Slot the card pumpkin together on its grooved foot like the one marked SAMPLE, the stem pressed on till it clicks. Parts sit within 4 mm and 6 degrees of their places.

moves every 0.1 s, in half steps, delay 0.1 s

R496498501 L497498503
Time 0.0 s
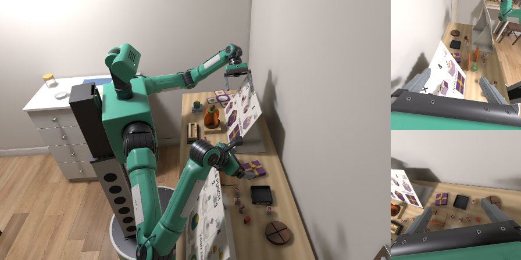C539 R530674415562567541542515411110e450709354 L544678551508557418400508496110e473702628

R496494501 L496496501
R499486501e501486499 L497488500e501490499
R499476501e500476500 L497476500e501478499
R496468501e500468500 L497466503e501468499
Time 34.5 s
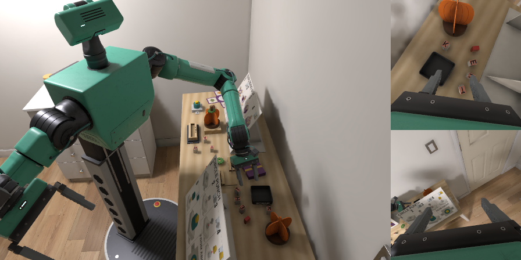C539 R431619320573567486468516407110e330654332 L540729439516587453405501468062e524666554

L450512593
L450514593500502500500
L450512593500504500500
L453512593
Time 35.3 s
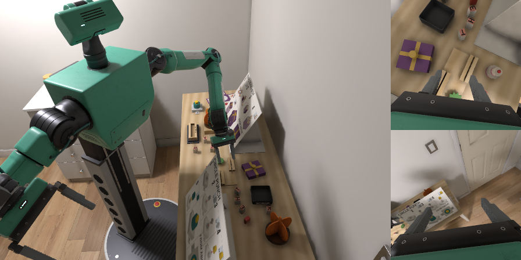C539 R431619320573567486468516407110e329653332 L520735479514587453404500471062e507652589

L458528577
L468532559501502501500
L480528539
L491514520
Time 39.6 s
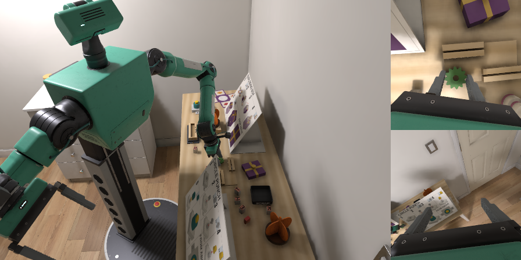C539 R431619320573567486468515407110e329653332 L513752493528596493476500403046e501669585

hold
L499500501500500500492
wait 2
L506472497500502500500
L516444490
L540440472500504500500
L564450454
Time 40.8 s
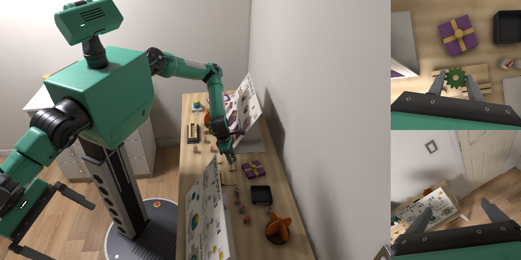C539 R431619320573567486468515407110e330653332 L530737480528596492472500404046e510669576

L569476425501506499500
L565476420
L561478416499504499500
L557478412499506499500
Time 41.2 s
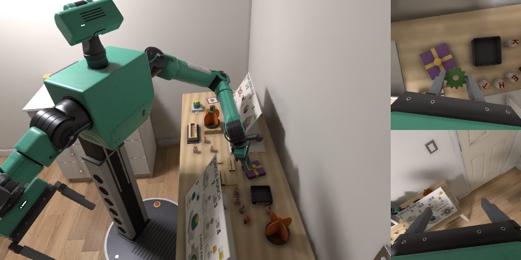C539 R431619320573567486468515407110e330653332 L546732462528596491469501405046e518673559

L551478409
L544476407499504499500
L538476404499506499500
L533478402
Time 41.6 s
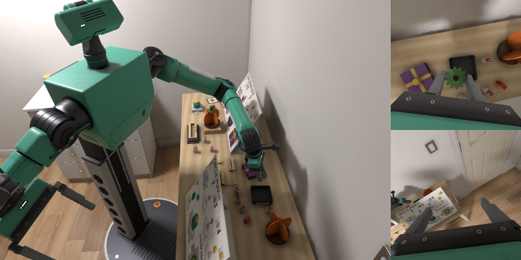C539 R431619320573567486468515407110e330653332 L557727442527596490465500406046e524674539

L526478400499504499500
L519478398499504499500
L513478398499504499500
L507478398499506499500
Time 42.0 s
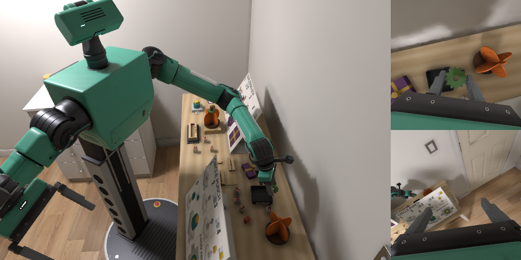C539 R431619320573567486468515407110e330653332 L563723419527596489462500408046e526672516

L504482398
L500490405499504499500
L497512431
L496530459499502499500
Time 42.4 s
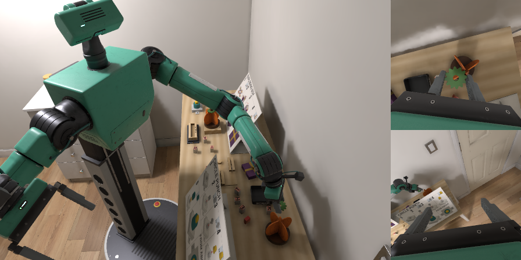C539 R431619320573567486468516407110e330653332 L564720397526596488459500409046e525668493

L499524484499502499500
hold
hold
hold
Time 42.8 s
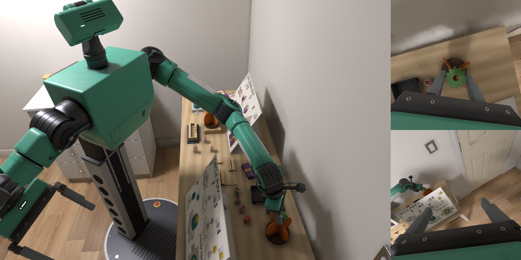C539 R431619320573567486468516407110e330653332 L564724391527595487457500410046e522668487

L499498501
hold
L500500503
L499506504
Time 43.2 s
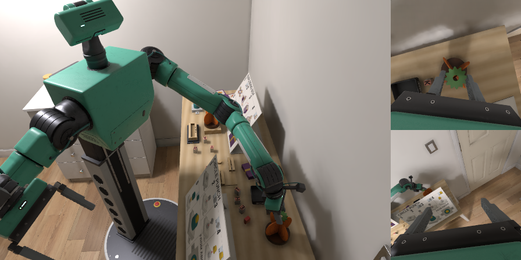C539 R431619320573567486468516407110e329653332 L564724390527595487457500409046e522668487

L499510504
L500510503
L499508501
L499508501
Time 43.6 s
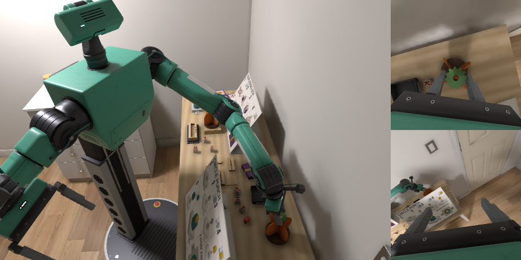C539 R431619320573567486468516407110e330653332 L564726391527595487458500409046e522669487

L499510504
L499510504
L499510504
L499508501
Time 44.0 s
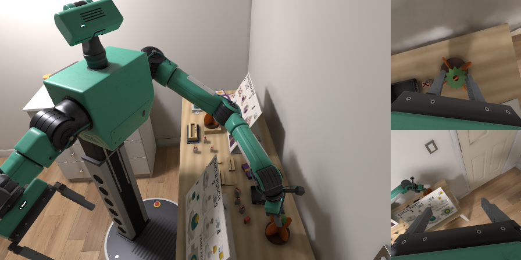C539 R431619320573567486468516407110e330653332 L564729391527595487458500409046e521670487

L499508501
L499508501
L497510503
L499506504
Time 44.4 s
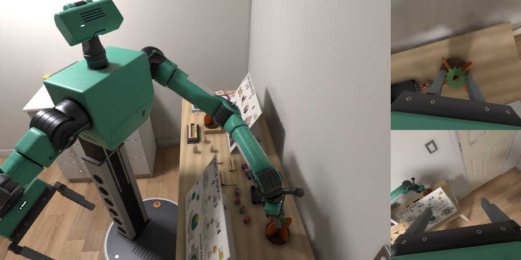C539 R431619320573567486468516407110e330653332 L564731390527595487458500409046e520670486

L501498504
hold
L500498503
hold
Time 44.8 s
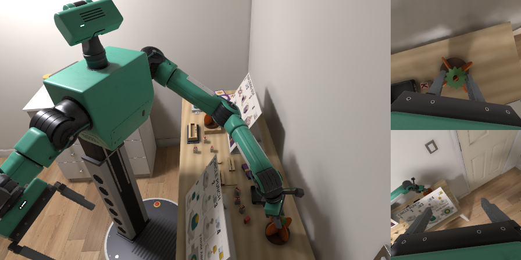C539 R431619320573567486468516407110e330653332 L564731390527595487457500409046e520670486

hold
hold
L499498501500500500516
hold
hold
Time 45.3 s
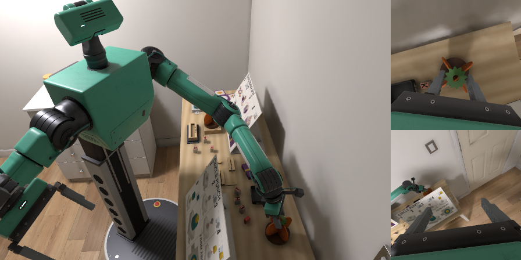C539 R431619320573567486468516407110e330653332 L564731391527596487458500409060e520670486

hold
L499484504
L499456504
L497432517500498500500
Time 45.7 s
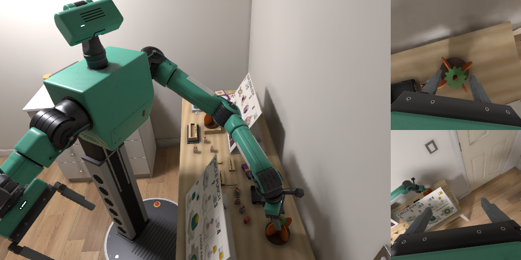C539 R431619320573567486468516407110e330653332 L564730391527596488458500409062e521670486

L492422541500492500500
L489428566499488499500
L486444589499488499500
L483458603500488497480
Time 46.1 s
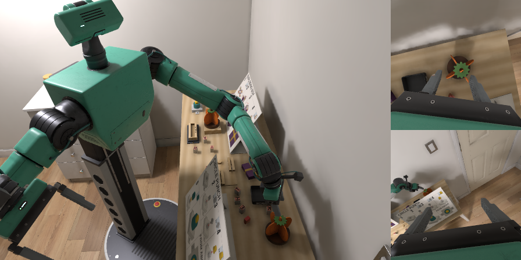C539 R431619320573567486468516407110e330653332 L562715398528595488462500407062e526667496

L481462604501488499500
L481464604500488500500
L484464604500488500500
L486464606500488500500
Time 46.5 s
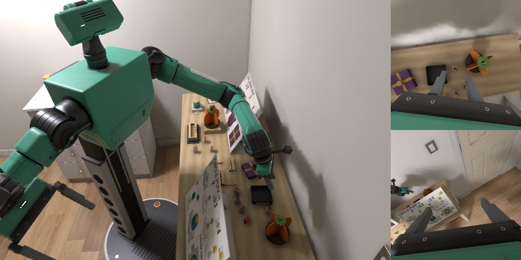C539 R431619320573567486468516407110e330653332 L559706420531595490470500405042e529667517

L487464607501488499500
L487464607500486497500
L488462606499486499500
L488462606500488500500
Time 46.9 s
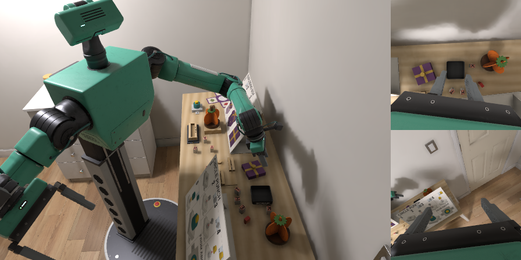C539 R431619320573567486468516407110e330654332 L557698442534594493479500402042e529665537

L491462606501488499500
L491464606501488499500
L491464606501488499500
L494462606501488499500
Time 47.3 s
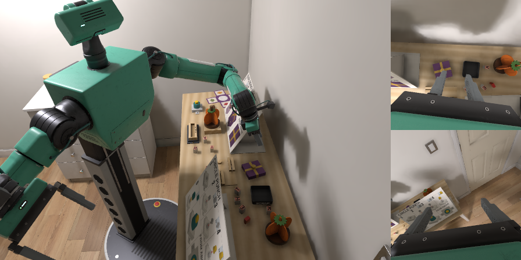C539 R431619320573567486468516407110e330654332 L555690465536593496488500401042e526659558

L495462607500486500500
L495462607499486499500
L494464606500488497500
L495468607501488499500
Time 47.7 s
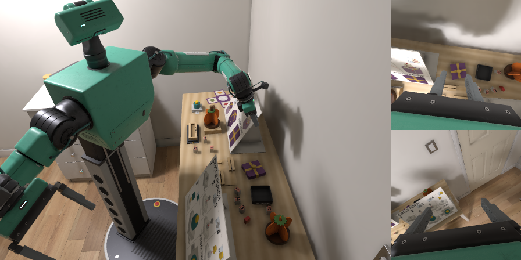C539 R431619320573567486468516407110e330653332 L554682488537593499498500400042e518650578

L497478609501488499500
L500486609500488497500
L500492612500488497500
L500496612501488499500
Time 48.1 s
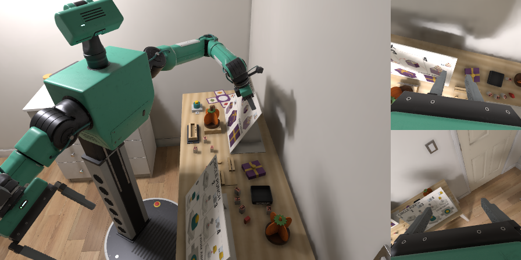C539 R431619320573567486468516407110e330653332 L554677511539592503507500400042e504633598

L501498610501488499500
L503500609500486497500
L504498610500486497500
L504498610500488497500
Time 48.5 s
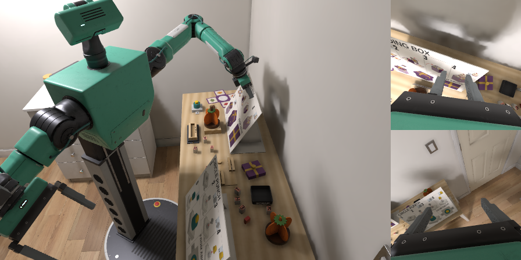C539 R431619320573567486468515407110e330653332 L555677535540591507516500401042e486610610

L504498610501488499500e433432512
L505498612501488499500e440448508
L507498610500488497500
L510498610500488497500
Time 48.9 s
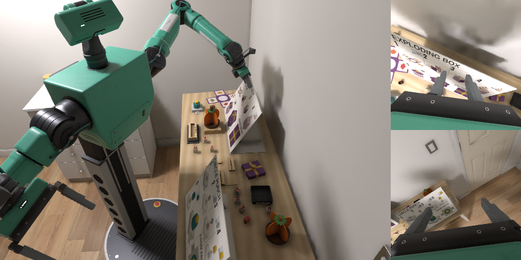C539 R431619320573567486468515407110e330653332 L557677559541591511525500403042e471594613

L510498610501488499500
L510498610501488499500
L511498609500488497500
L512498608501488496500
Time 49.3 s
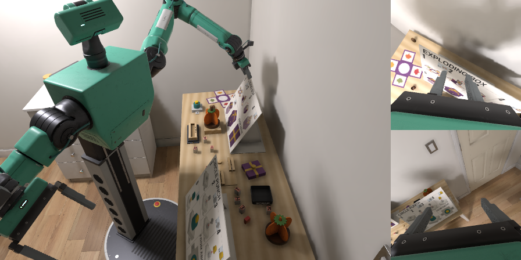C539 R431619320573567486468515407110e330653332 L560677583541590515534500406042e462587613

L514498609503488497500
L514498609503488497500
L515500608501488499500e499512504
L517510606501488499500
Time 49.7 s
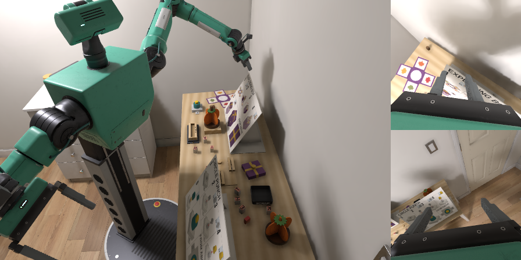C539 R431619320573567486468515407110e330653332 L563677607541589519542500409042e460585613

L515526602503488497500
L515542596503488497500
L516556591503486497500
L514566584503486497500
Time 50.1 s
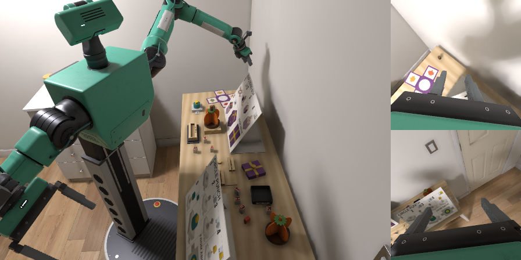C539 R431619320573567486468515407110e330653332 L568682629540588524550500414042e463590614

L513572577503488497500
L510580565503488497500
L509590550503488497500
L505598534503488497500
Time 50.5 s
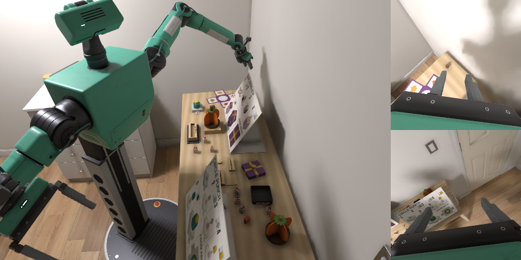C539 R431619320573567486468515407110e330653332 L572699646539587529558500419042e473601614

L502602525501488499500
L501604518501488499500
L501602516503488497500
L500594514503490497500
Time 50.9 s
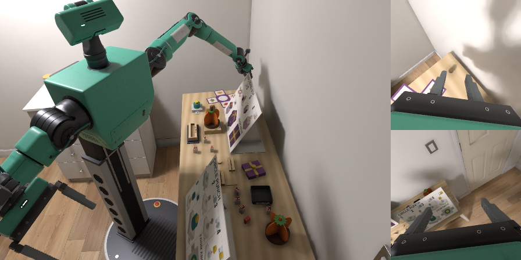C539 R431619320573567486468515407110e330653332 L573721653537587533566500425042e485614611

L498576510501492499500
L499550504501494499500
L497522500
hold
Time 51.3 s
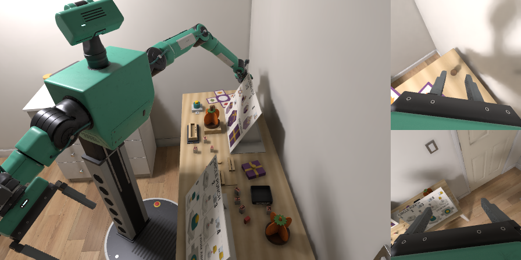C539 R431619321573567486468515407110e330653332 L574738656536586536570500429042e493626607

hold
hold
hold
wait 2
L499496499
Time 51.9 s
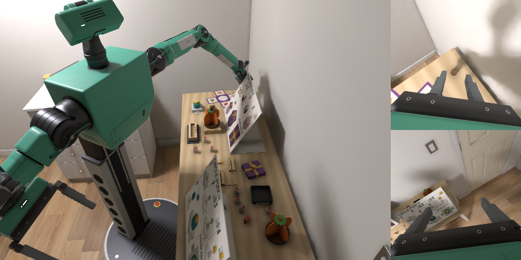C539 R431619320573567486468515407110e330653332 L574738655536586536570500429042e493627607

hold
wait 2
L497512503
L497528506500498500500
L498536507
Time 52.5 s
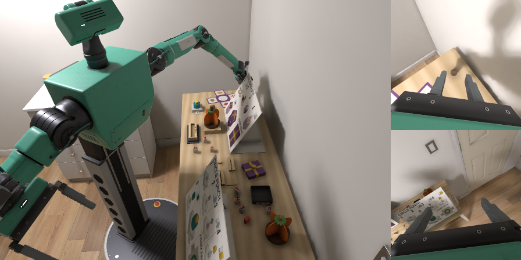C539 R431619320573567486468515407110e330653332 L574740656536586536571500429042e493628606

L501534510
L504528507
L506524509
L506518509
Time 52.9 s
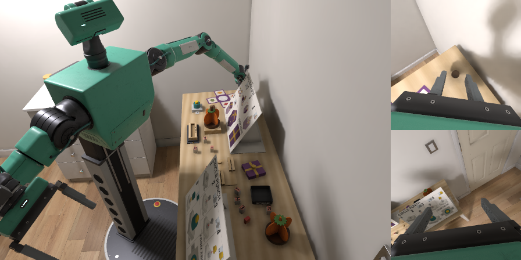C539 R431619320573567486468515407110e330653332 L575748658536586537571500430042e496636603

L503516506
L501512504
L501508504
hold
